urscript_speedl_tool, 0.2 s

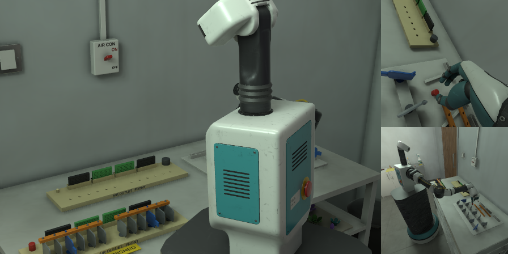R 133 763 1816, -1 100 -1, -96 -1 27, 27, tips 15 26 125, 24 67 125, 6 68 125, -10 40 66, -21 39 60. Base. Camera 822, 1 35 94, 100 -2 0

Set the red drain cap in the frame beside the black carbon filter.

speedl(in_tool([-0.008, -0.002, 0.010, 0.02, -0.04, -0.02]), a=5)
rq_move(183)
set_thumb([0.000, 0.000, 0.000])
set_index([0.000, 0.000, 0.000])
set_middle([0.000, 0.000, 0.000])
set_ring([0.000, 0.000, 0.000])
set_little([0.000, 0.000, 0.000])
set_base([0.000, 0.000, 0.00])
